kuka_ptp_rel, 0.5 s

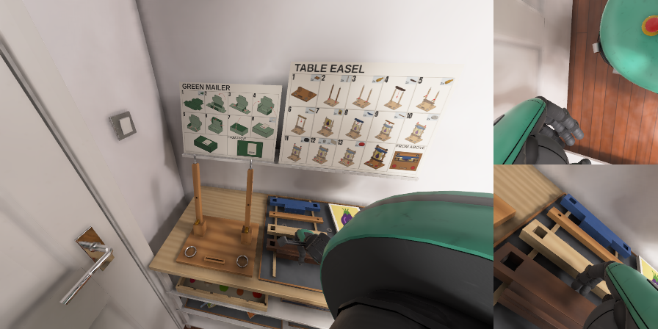R joints -42 20 20 123 0 -58 51, 254 -441 827, -1 -1 -100, 70 -72 0, 70, tips 15 4 125, 24 89 125, 7 89 125, -10 40 66, -22 38 59. L joints -12 9 5 32 -2 -25 -4, 4 360 482, -68 16 -72, -73 -9 67, 25, tips 15 -27 124, 21 -67 126, 4 -66 125, -12 -68 122, -27 -70 109. Torso joints 371. Base. Head -36 31. Camera 83 -53 1451, 68 -50 -53, -59 -81 1

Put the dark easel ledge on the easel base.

R: PTP_REL {A1 -2.29, A2 -0.30, A3 2.54, A4 -0.86, A5 5.74, A6 6.25, A7 -0.28}
R: GRIP(70.4)
R: SET_middle({middle_x -0.5, middle_y 1.2, middle_z 0.0})
L: GRIP(25.2)
